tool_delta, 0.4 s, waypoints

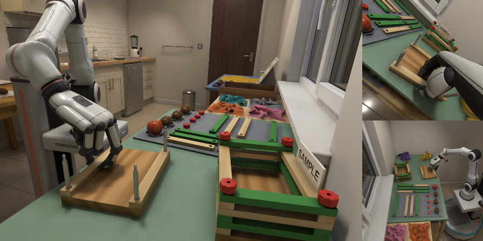R -214 304 543, 2 100 -2, 98 -3 -19, 28, tips 21 41 176, 34 90 178, 9 90 178, -14 61 79, -31 59 72. Base. Camera 347, 1 32 95, 100 -4 0

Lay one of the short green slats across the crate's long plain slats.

R506505471501500505502t500499500i500500500m500501500r500499505l501497504 B500500500
